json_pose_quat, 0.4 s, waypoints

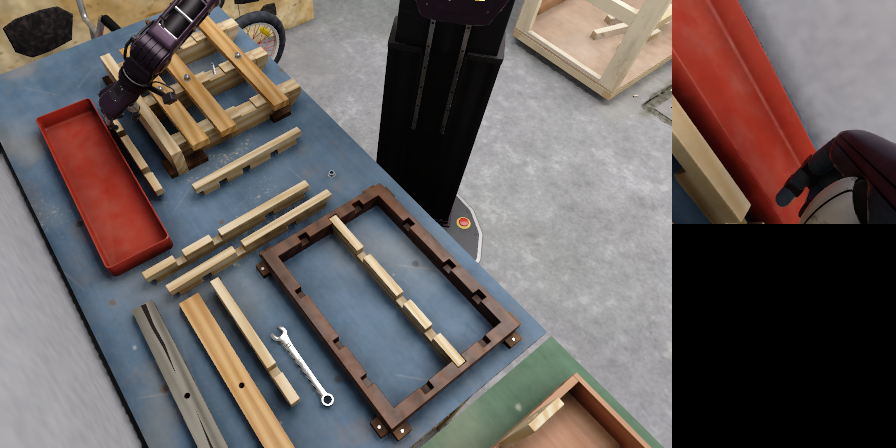R 261 -668 76, -23 -26 -94, 76 -65 0, 19, tips 12 17 105, 13 61 106, 5 36 63, -8 33 55, -18 33 50. Base. Camera 928 -34 875, -54 -12 -84, -23 97 1
{"arm": {"position": [0.261, -0.668, 0.076], "rotation": [0.074, 0.895, 0.410, -0.160], "gripper": 0.019, "thumb": [0.012, 0.017, 0.105], "index": [0.013, 0.061, 0.106], "middle": [0.005, 0.036, 0.063], "ring": [-0.008, 0.033, 0.055], "little": [-0.018, 0.033, 0.050]}, "base": [0.000, 0.000, 0.000]}

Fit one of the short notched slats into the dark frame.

{"arm": {"position": [0.306, -0.627, 0.080], "rotation": [-0.017, 0.908, 0.417, 0.043], "index": [0.012, 0.061, 0.106], "ring": [-0.009, 0.033, 0.056], "little": [-0.018, 0.033, 0.049]}}
